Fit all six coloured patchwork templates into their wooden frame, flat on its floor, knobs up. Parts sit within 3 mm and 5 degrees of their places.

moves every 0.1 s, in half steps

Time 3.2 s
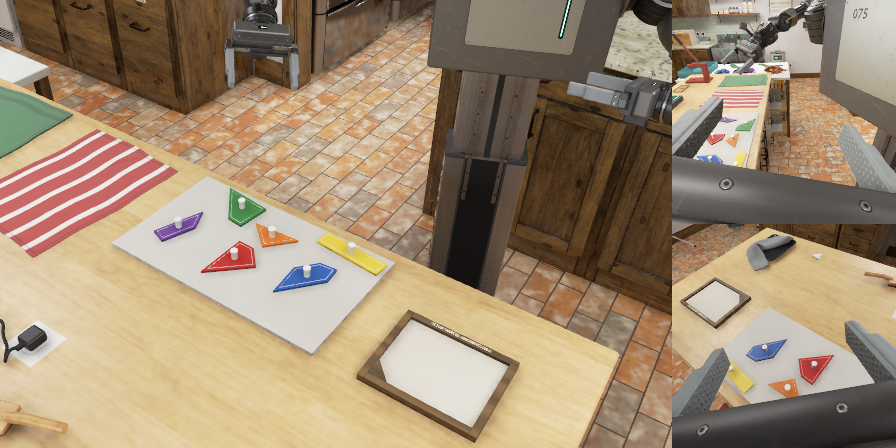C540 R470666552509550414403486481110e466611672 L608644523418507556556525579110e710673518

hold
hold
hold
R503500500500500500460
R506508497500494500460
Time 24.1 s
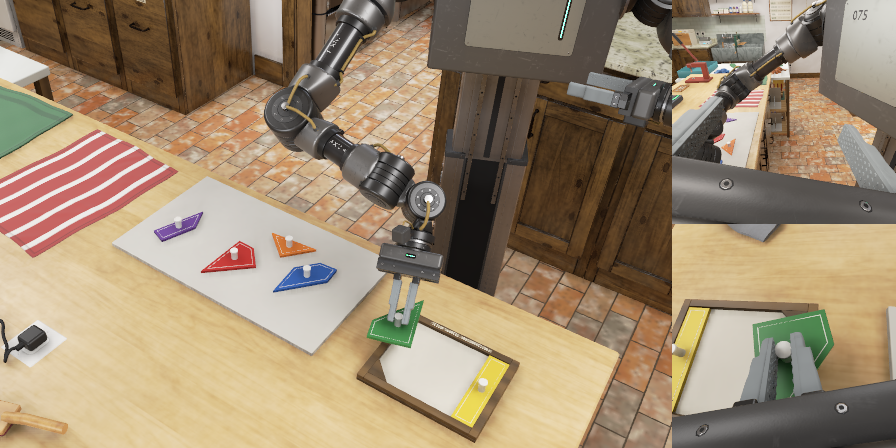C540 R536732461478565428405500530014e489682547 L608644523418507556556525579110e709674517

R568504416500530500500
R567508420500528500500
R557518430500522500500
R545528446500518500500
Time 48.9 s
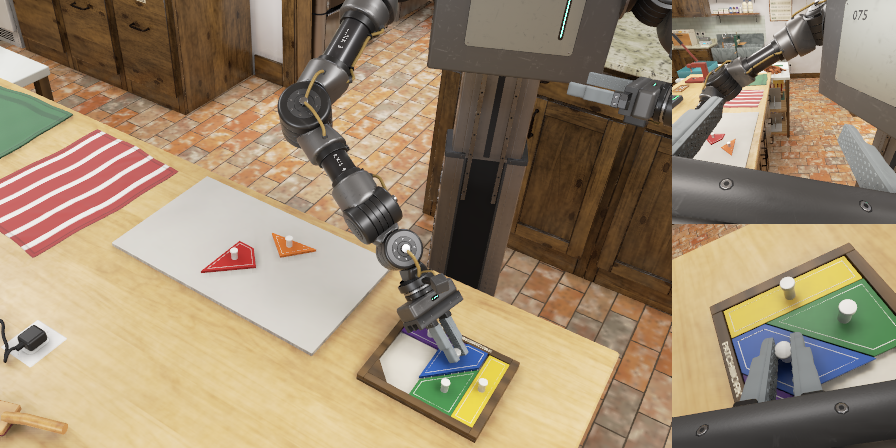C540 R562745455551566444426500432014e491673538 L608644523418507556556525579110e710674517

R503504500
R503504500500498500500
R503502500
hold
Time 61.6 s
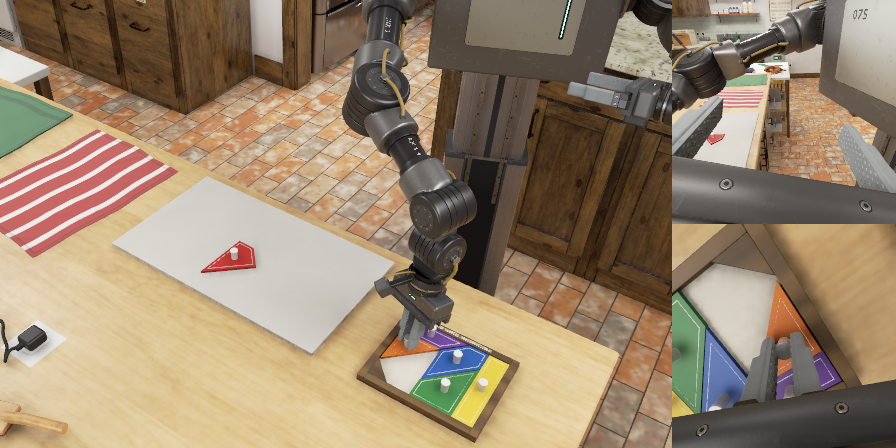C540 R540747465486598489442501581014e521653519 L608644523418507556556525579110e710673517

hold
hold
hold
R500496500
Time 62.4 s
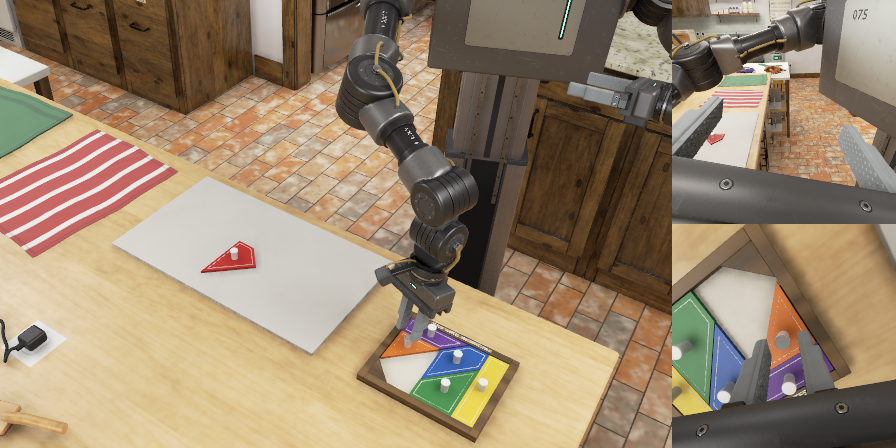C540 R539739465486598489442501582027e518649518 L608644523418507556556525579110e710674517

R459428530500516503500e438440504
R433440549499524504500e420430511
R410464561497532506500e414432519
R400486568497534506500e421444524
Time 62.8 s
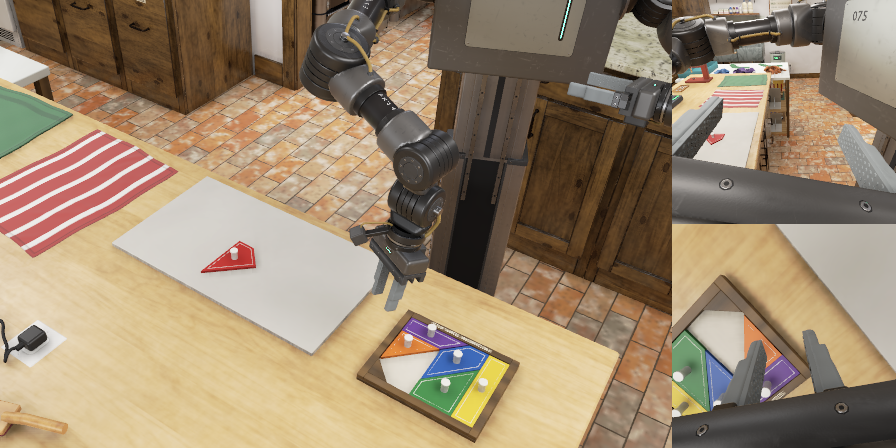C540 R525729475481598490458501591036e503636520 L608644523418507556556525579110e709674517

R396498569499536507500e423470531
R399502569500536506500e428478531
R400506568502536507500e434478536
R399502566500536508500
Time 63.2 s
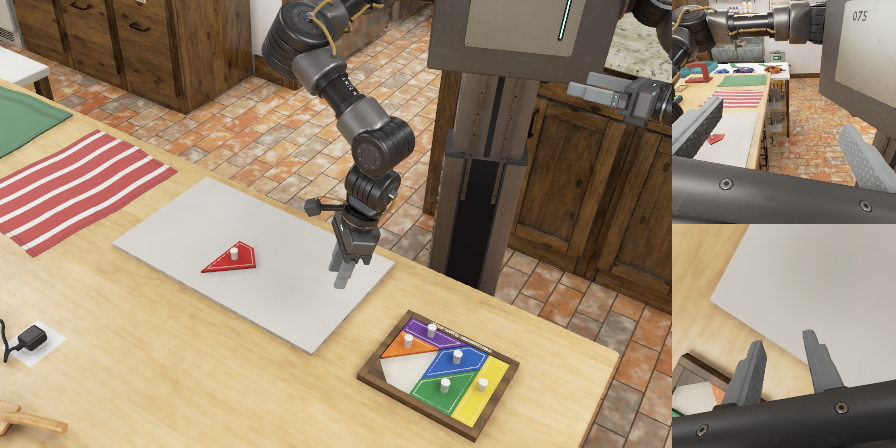C540 R504729489474596495482500598036e488630527 L608643522418507556556525579110e709674517

R400502568500536508500
R400504571502536507500
R399500566502534507500
R399502566502536507500
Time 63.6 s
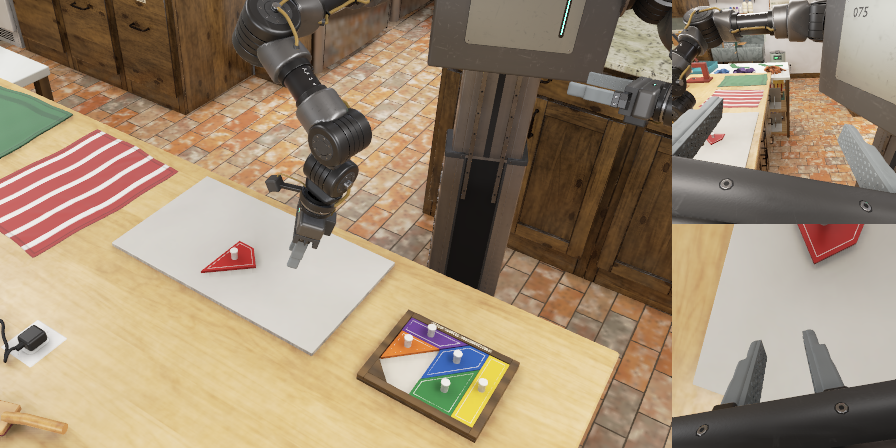C540 R484729503469595502507500600036e474630537 L608644523418507556556525579110e710673518

R402504566502534507500e445498550
R403502565502534507500e448496553
R412500559502532507500e457496547
R427500549503526506500
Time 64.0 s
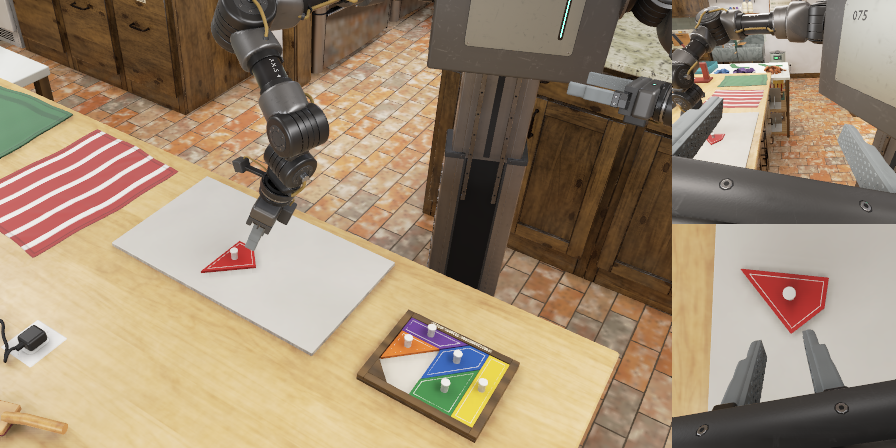C540 R465730515466593511530500595036e463630548 L608644523418507556556525579110e709674517

R445502539501520504500
R465502524500512503500
R483500512500506503500
R494500503501502501500
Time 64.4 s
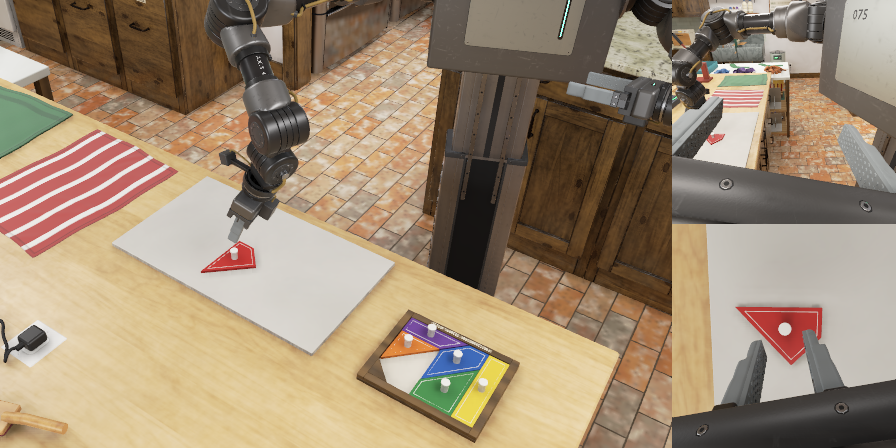C540 R458730520465593514538500593036e460630552 L608644523418507556556525579110e710674517

R500498500
hold
hold
hold
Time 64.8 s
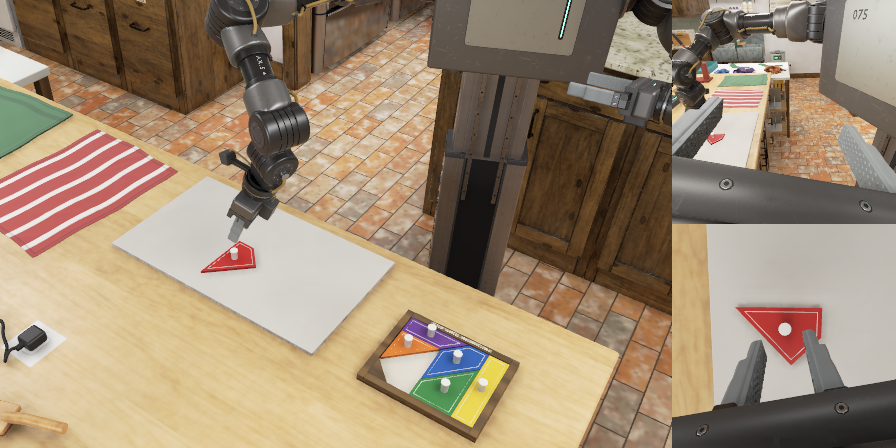C540 R458730520465593514538500593036e460630552 L608644523418507556556525579110e710674517

R499512501
R494528503
R490546504
R487554504
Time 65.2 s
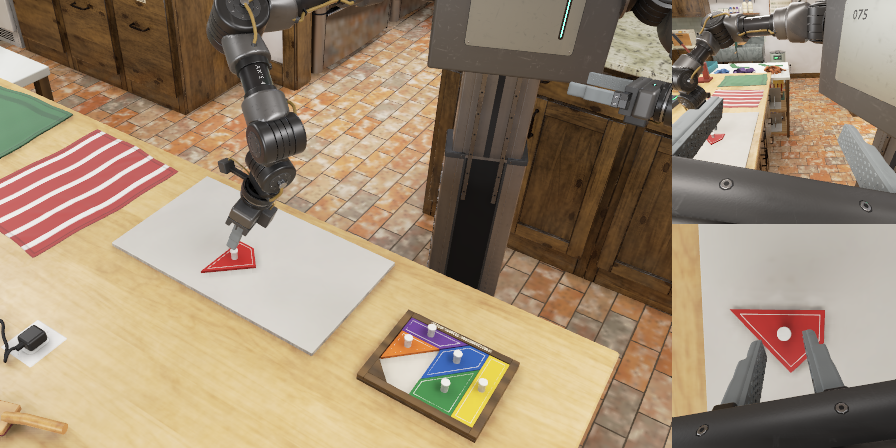C540 R457737521465593515538500593036e460633552 L608644523418507556556525579110e710674517

R486554506
R489546506
R493532504
R496520501
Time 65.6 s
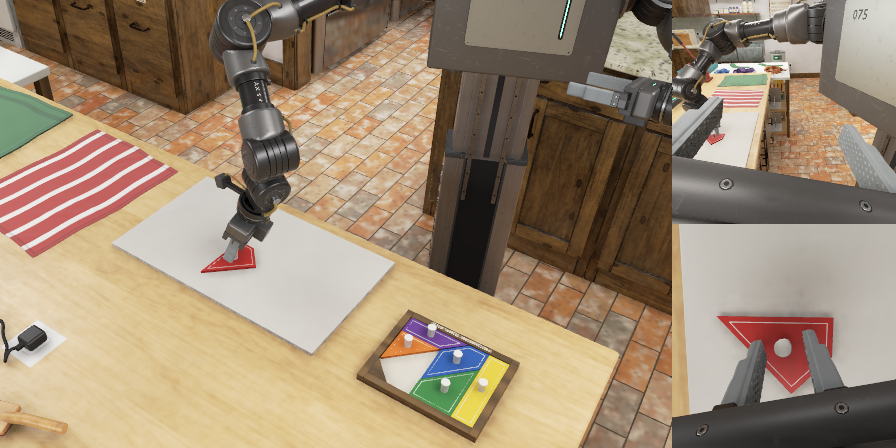C540 R455745521466593514538500593036e461639552 L608644523418507556556525579110e710674517

R497510500
hold
hold
R500498500500500500464
hold
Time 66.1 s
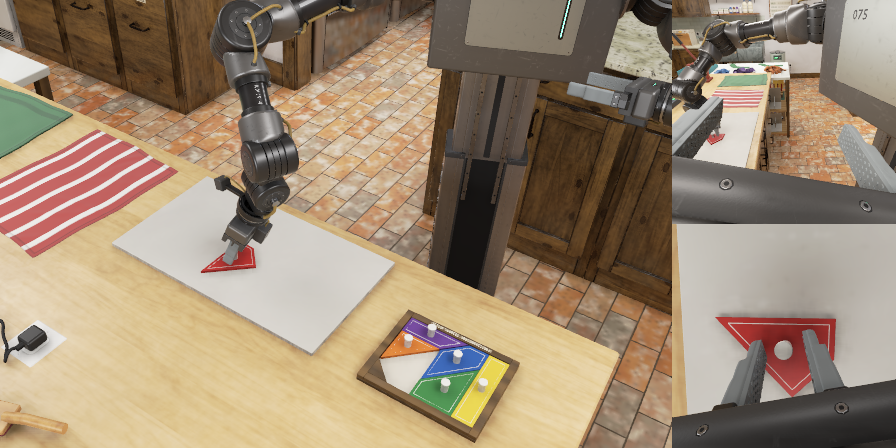C540 R454746521465593514538500593036e461640552 L608644523418507556556525579110e710674517

hold
R501500501
hold
hold
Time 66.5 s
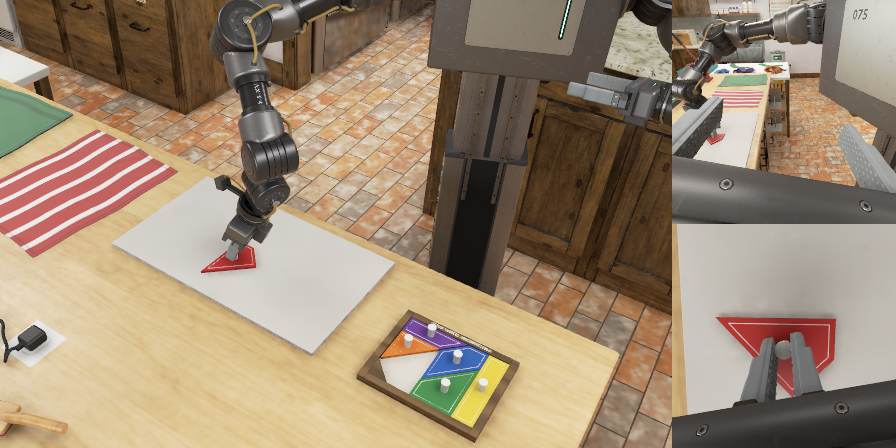C540 R454746521465593514538500593014e461640552 L608644523418507556556525579110e710674517

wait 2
R500486500
R500470500
R506454494500494500500
R514450489500484500500e494464503
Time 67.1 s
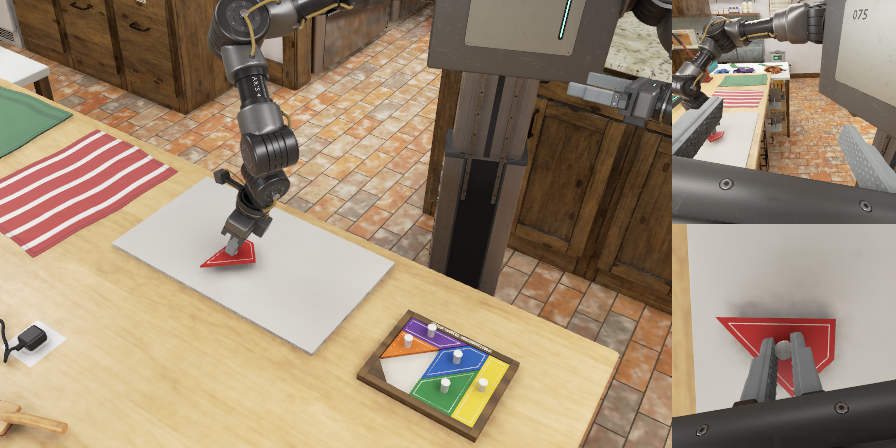C540 R455741521465593514537500593014e460637553 L608644523418507556556525579110e710674517

R522452480500476500500e501462493
R529464476500470500500
R535478473500464500500
R535486470500462500500
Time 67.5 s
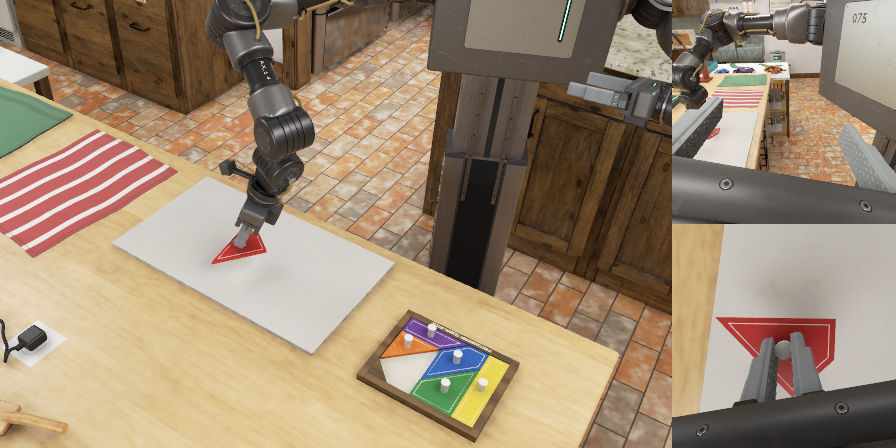C540 R460733516463593506517500599014e460631551 L608644523418507556556525579110e709674517

R535494470500460500500
R536496468500460500500
R536498468500460500500
R536498468500460500500
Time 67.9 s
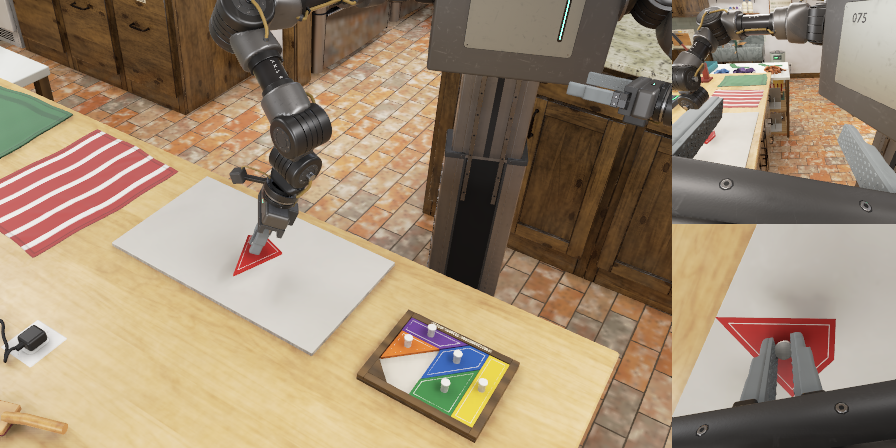C540 R468732510463593496488500599014e463630548 L608644523418507556556525579110e709674517

R538500467500460500500
R538500467500460500500
R538500470499460499500
R536498471499462499500e500506500
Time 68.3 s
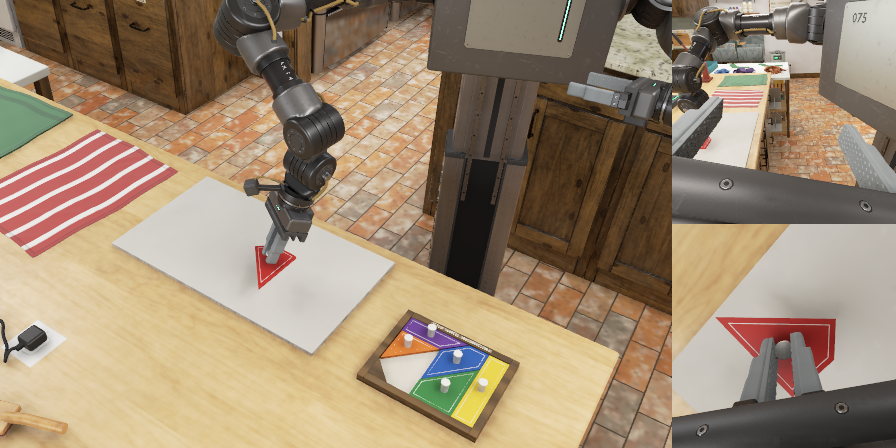C540 R475732503466593485460500592014e465630546 L608644523418507556556525579110e709674517

R535498470499462499500e501510501
R535500470500460500500
R538502470500460500500
R538498467500460500500
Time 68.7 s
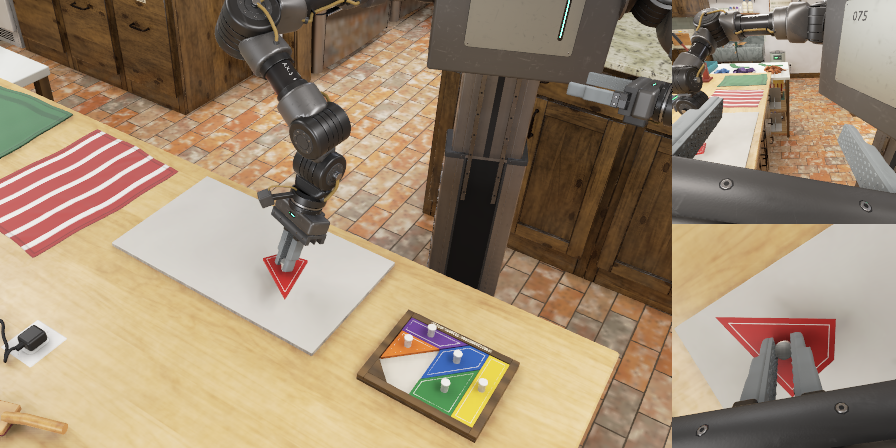C540 R483732497471593476437500577014e466631545 L608644523418507556556525579110e709674517

R539500468500460500500
R538500470499460499500
R536500471499462499500
R536498471499462499500
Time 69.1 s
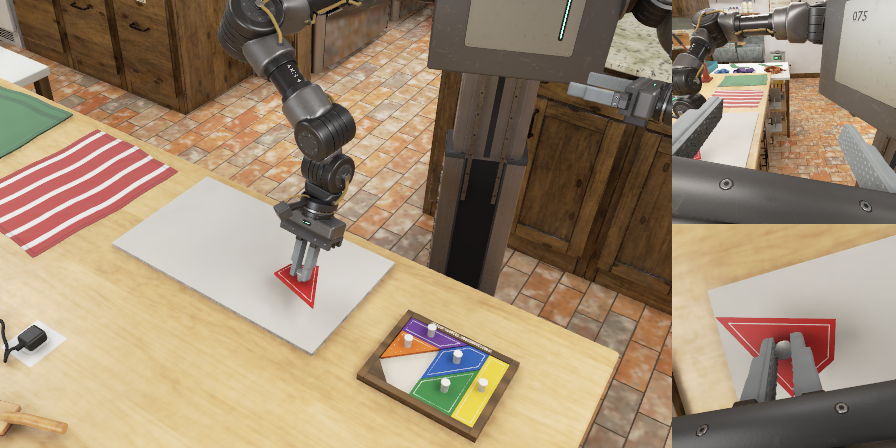C540 R491732491479593469417500556014e467631544 L608644523418507556556525579110e709674517

R538498470499462501500
R538498470500460500500
R538500470500460500500e513496490
R538500470499460499500e510492490
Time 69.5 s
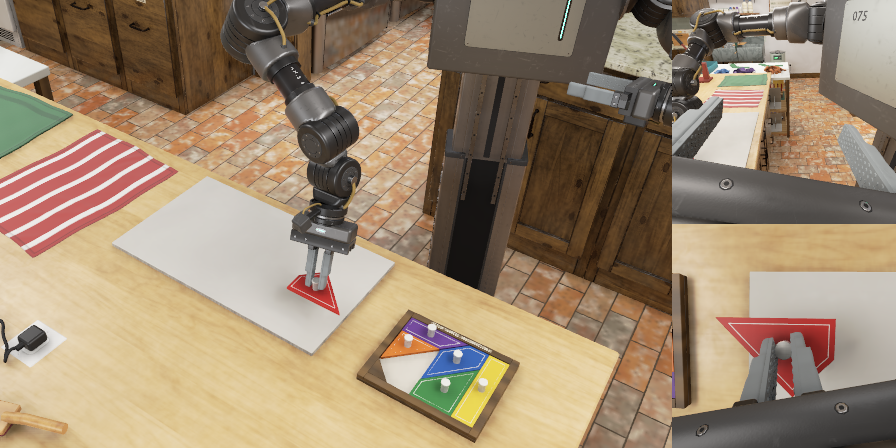C540 R498732484488593465405500531014e469631542 L608644523418507556556525579110e709674517

R538498470499460499500e513496487
R538498470500460500500 Le500502500
R536500471500460500500
R536496468499460499500
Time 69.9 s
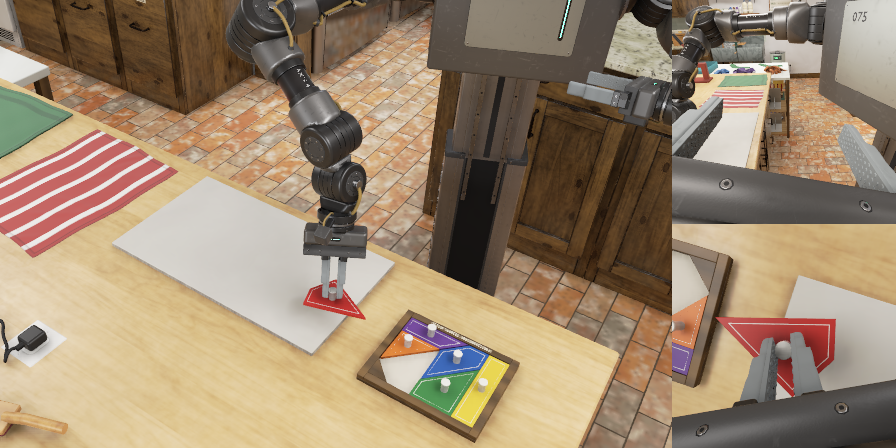C540 R506732478499593462400500503014e472629539 L608643523418507556556525579110e709673517

R538504473500462500500
R538498470500462500500
R538500470500460500500e514516489 Le500502500
R538500470499460499500e514524489
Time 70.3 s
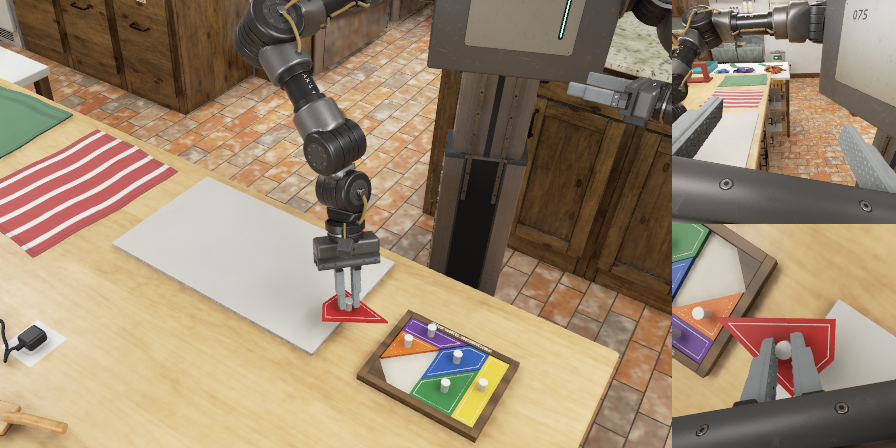C540 R514732472509593464403500475014e475631536 L608644523418507556556525579110e710674517

R536500471500460500500
R536498471500462500500
R538498473500462500500
R538500473500460500500
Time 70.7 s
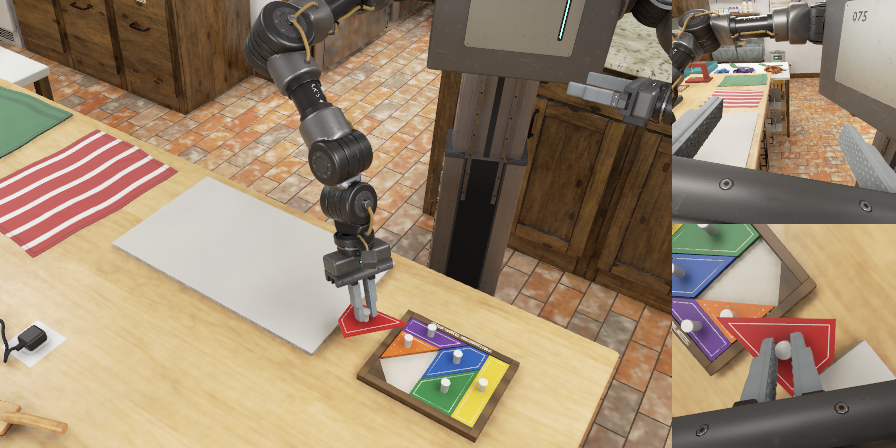C540 R522732466519593468414500449014e481633532 L608644523418507556556525579110e709674517

R536498471499460499500
R538498470499460499500
R536500471500462500500
R536502471499462501500
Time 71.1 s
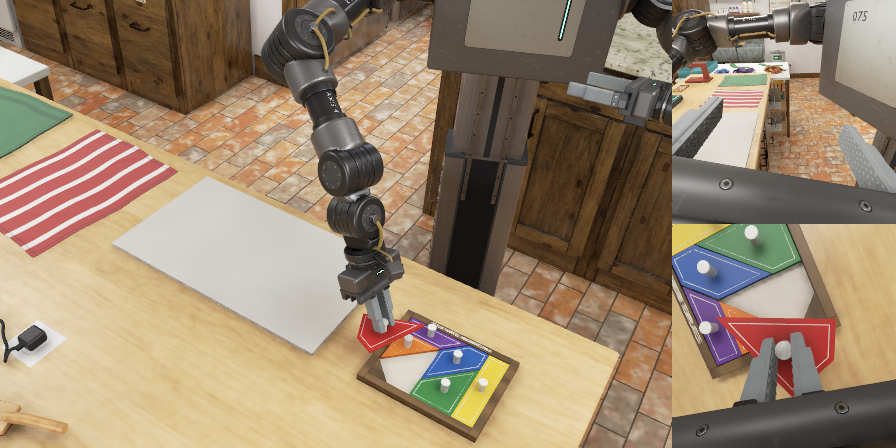C540 R529732460528593475432500427014e489634527 L608644523418507556556525579110e709674517

R536506471499460501500
R538512473500460500500e562528474
R534520474500466500500
R528526480500472500500
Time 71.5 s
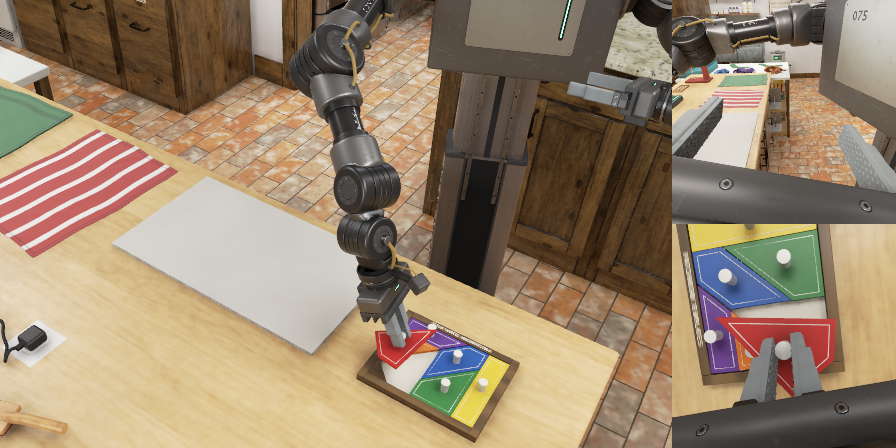C540 R537735454534593483454500411014e502638521 L608644523418507556556525579110e709674517

R520532483499478501500
R513534490499486501500
R507530496
R501520499500498500500
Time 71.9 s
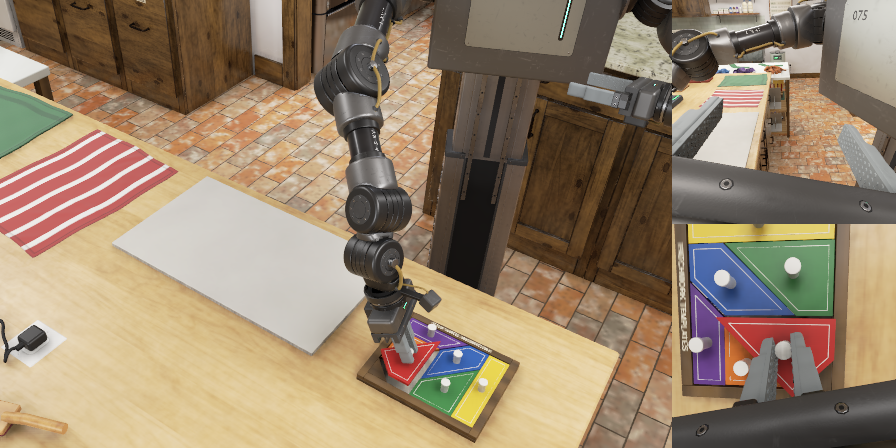C540 R540741452535593486465500407014e511645519 L608644523418507556556525579110e709674517

R499512501
R499504501
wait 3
R500500500
R500504500
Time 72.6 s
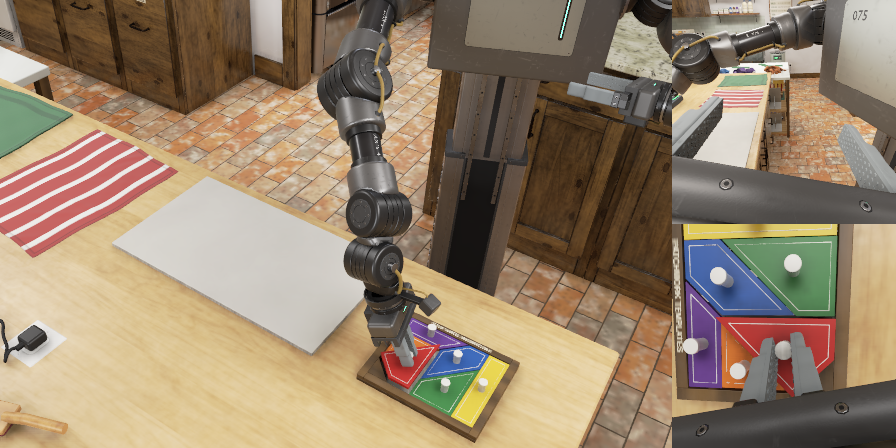C540 R540743452535593487465500406014e512647519 L608644523418507556556525579110e709674517

R501506499
R501508499
R500508500
R500510500
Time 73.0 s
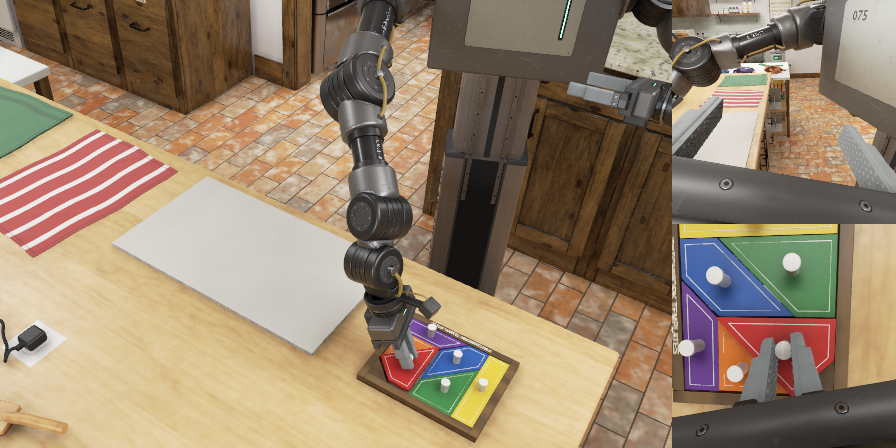C540 R540745451535593487465500406014e514648519 L608644523418507556556525579110e709674517

R500510500
R500510500
R499506501
hold
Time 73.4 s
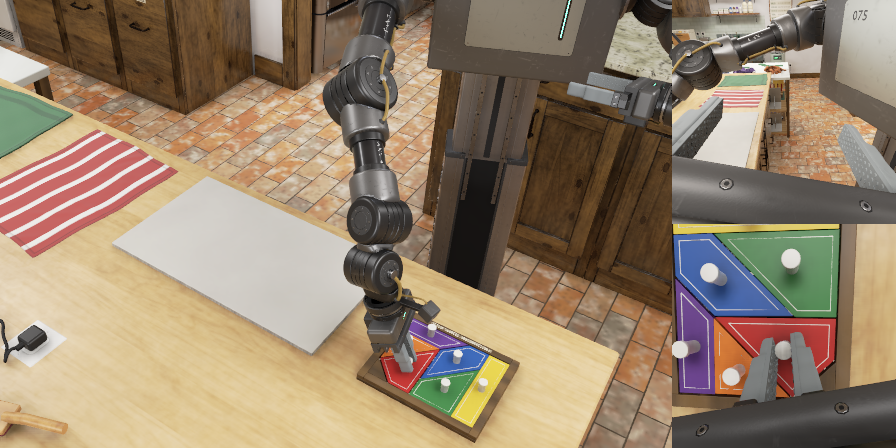C540 R540746451535593487465500406014e515650519 L608644523418507556556525579110e709674517

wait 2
R500500500500500500512
hold
R500500500
hold
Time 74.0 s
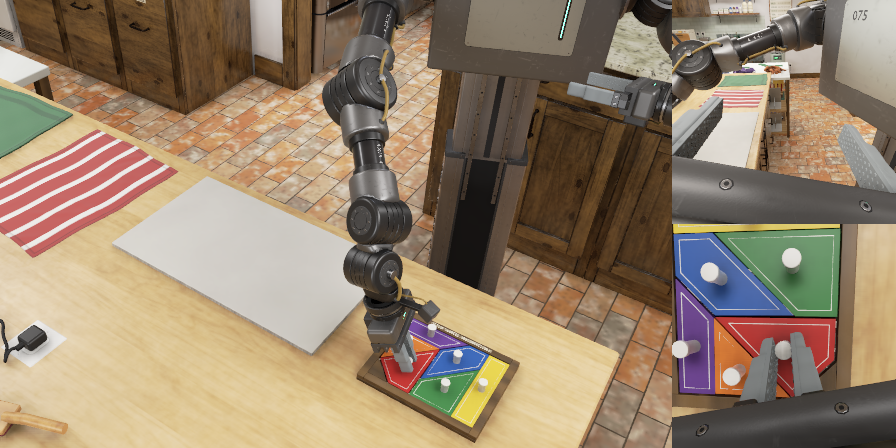C540 R540747452535593487465500406020e515650519 L608644523418507556556525579110e709674517

hold
hold
R499492501
R497478500
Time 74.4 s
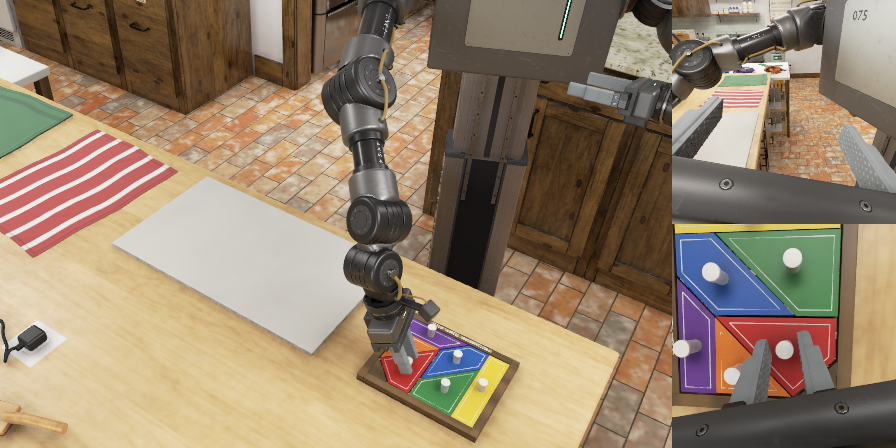C540 R540746452535593487465500406026e514650519 L608644523418507556556525579110e709674517

R493460502e475470500
R493444504
R489426506500500500540
R486410506500500500540
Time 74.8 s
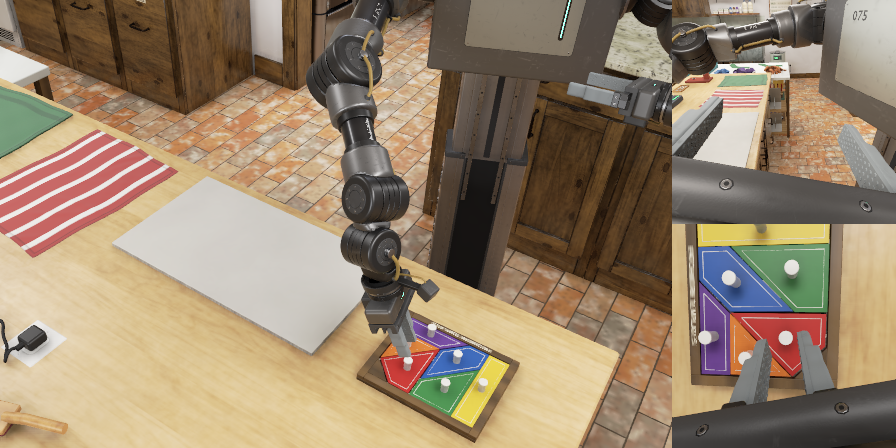C540 R538733452535593486465499406032e507641520 L608644523418507556556525579110e709674517

R482408507501500499540
R483418509501500499540
R486436506501500499526
R492454503
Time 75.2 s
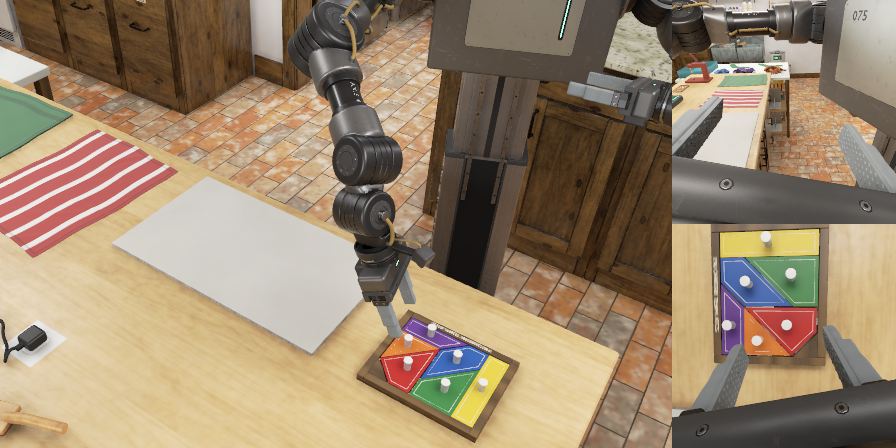C540 R535718453535593486464500407078e500628522 L608644523418507556556525579110e709674517

R494474503
hold
hold
hold
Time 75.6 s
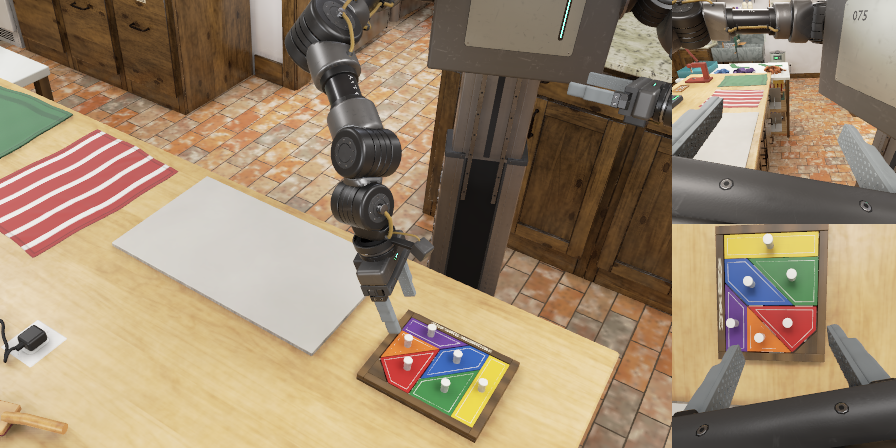C540 R534715454535593487465500406079e499626522 L608644523418507556556525579110e709674517

hold
hold
hold
hold
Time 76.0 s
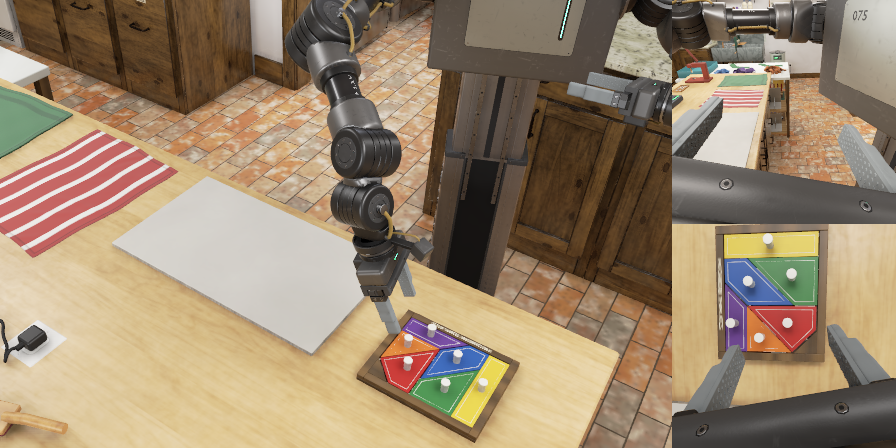C540 R534716454535593487465500406079e499626522 L608644523418507556556525579110e709674517

hold
hold
hold
hold
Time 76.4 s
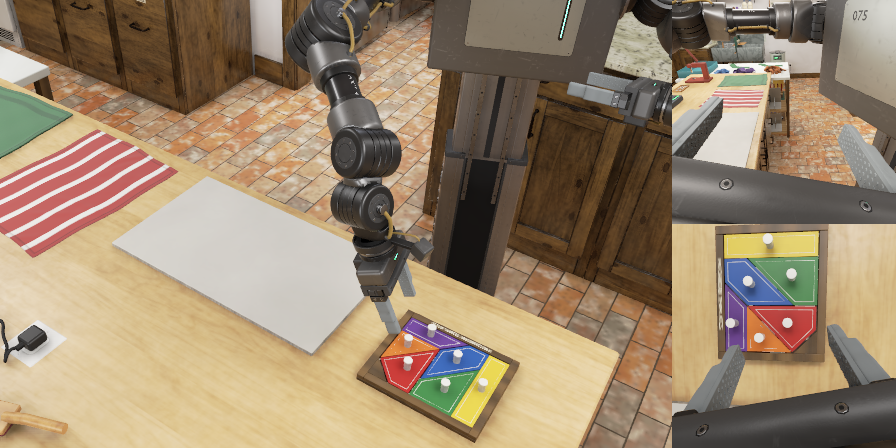C540 R534716454535593487465500406079e499626522 L608644523418507556556525579110e709674517

done
